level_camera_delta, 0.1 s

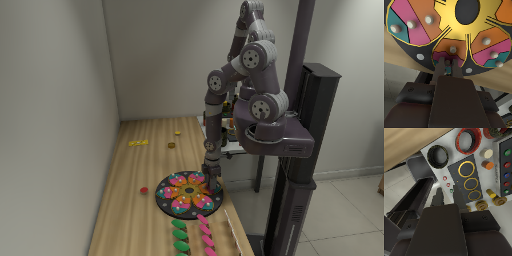R 231 473 1346, 0 100 -1, 10 1 99, 26. L 91 735 879, 1 100 -1, -28 1 96, 19. Base. Camera 1574, 0 45 89, 100 0 0

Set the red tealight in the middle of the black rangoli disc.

R500500500 L491484500500500500500 B500500500
